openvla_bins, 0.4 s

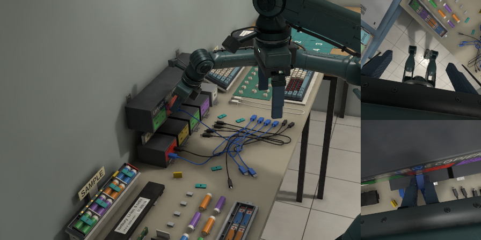R -16 -43 1493, -39 66 65, 41 -50 76, 15. L 184 -46 910, 7 85 52, -6 -52 85, 110. Base. Camera 915, -7 -85 -52

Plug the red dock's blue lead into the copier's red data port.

127 128 129 128 128 129 0 128 128 128 128 128 128 255 128 128 128
